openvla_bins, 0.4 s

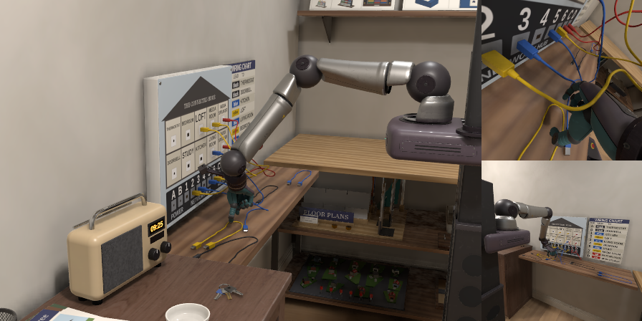R -20 180 1778, -6 97 25, 25 -23 94, 44, tips 15 6 119, 15 87 120, 6 43 74, -10 40 66, -21 39 59. Base. Camera 624, 1 -97 -24

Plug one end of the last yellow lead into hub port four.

124 105 115 128 128 128 115 128 128 128 128 128 128 128 128 128 128 128 128 128 128 128 128 128 128
